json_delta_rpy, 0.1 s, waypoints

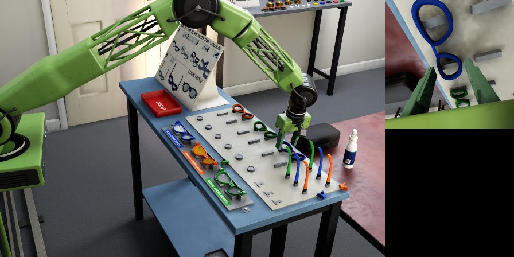R 1012 -60 878, -4 19 -98, -98 -18 0, 54. Base. Camera 342 -1297 1705, 22 85 -49, 97 -25 1

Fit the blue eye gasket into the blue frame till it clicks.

{"arm": {"position": {"x": -0.2, "y": 0.7, "z": -5.5}, "rotation": {"roll": -0.2, "pitch": -0.2, "yaw": -0.1}}, "base": {"forward": 0.1, "left": -0.1, "turn_left": 0.1}}
